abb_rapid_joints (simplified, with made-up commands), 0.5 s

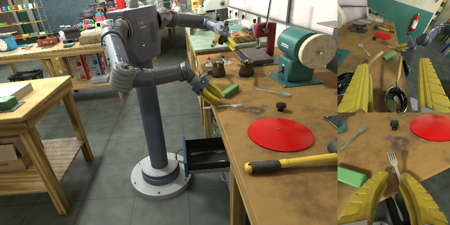R joints 68 43 -96 118 36 -76 -65, 634 -153 357, 75 17 -64, 10 -98 -15, 30. L joints 36 75 -48 127 -68 26 -34, 500 232 531, 44 -85 -30, -79 -52 32, 110. Camera 1074 -1153 885, -54 70 -46, 82 56 -12
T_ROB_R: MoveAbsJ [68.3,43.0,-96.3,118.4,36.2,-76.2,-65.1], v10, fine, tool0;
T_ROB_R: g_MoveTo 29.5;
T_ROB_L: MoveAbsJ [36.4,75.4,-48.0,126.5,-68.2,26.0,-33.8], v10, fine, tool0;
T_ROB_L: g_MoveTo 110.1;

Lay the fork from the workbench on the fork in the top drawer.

T_ROB_R: MoveAbsJ [74.0,44.6,-98.1,120.1,48.0,-76.3,-72.0], v50, fine, tool0;
T_ROB_R: g_MoveTo 28.8;
